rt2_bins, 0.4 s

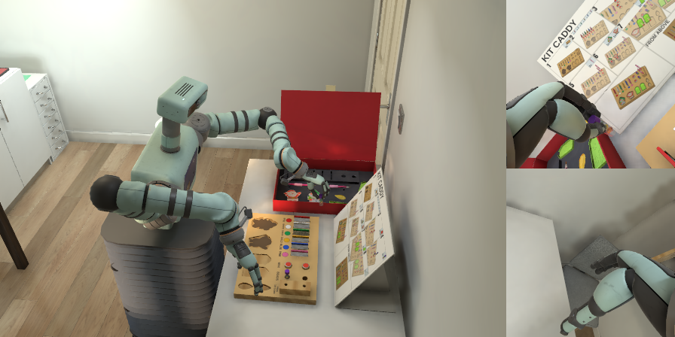R 400 -472 299, 0 0 -100, 64 -77 0, 81, tips 13 -10 103, 18 89 104, 3 90 105. L 584 86 131, 26 -4 -97, -96 13 -26, 9, tips 13 -27 104, 18 -47 105, 4 -48 105. Base. Camera 562 -1288 1266, -13 80 -59, 99 14 -4

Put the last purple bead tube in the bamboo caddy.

0 128 128 128 128 128 128 0 128 128 128 128 128 128 128 128 128 109 53 126 128 129 111 255 128 128 128 128 128 128 128 128 128 128 128 128
